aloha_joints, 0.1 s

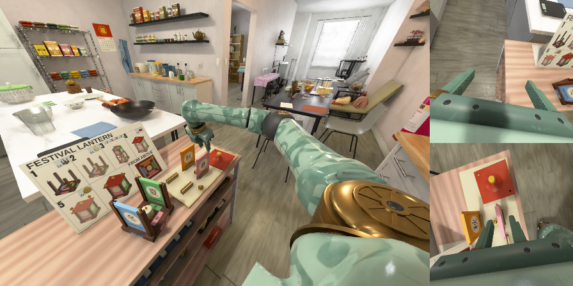R joints 93 54 -82 86 108 -121 -27, 558 -416 199, 10 -33 -94, -99 -16 -5, 33. L joints 29 80 -4 133 94 -94 -107, 465 372 293, 67 0 -74, 0 -100 1, 110. Torso joints 316. Base. Head -45 33. Camera 137 -63 572, 59 -59 -54, -71 -71 0
[0.499, 1.389, -0.064, 2.325, 1.633, -1.642, -1.873, 1.00, 1.616, 0.935, -1.435, 1.501, 1.894, -2.117, -0.468, 0.30, 0.316, 0.000, 0.000, 0.000, -0.783, 0.574]

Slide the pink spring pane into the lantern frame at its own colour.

[0.499, 1.389, -0.064, 2.326, 1.634, -1.642, -1.872, 1.00, 1.573, 0.911, -1.432, 1.473, 1.839, -2.066, -0.490, 0.26, 0.316, 0.000, 0.000, 0.000, -0.783, 0.574]
